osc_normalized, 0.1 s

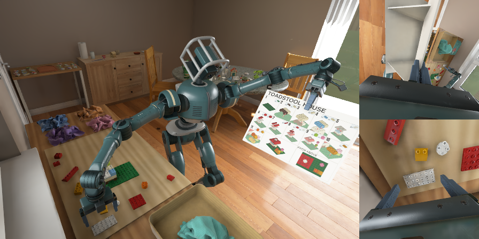R 422 -680 67, 0 1 -100, -17 99 1, 106. L 541 279 430, 13 -48 -87, 24 -83 50, 3. Base. Camera 1008 -645 828, -76 41 -50, 45 89 3

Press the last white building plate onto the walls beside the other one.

[0.003, -0.003, -0.011, 0.000, 0.000, 0.000, -0.92, 0.000, 0.000, 0.000, 0.000, 0.000, 0.000, 1.00, 0.000, 0.000, 0.000]
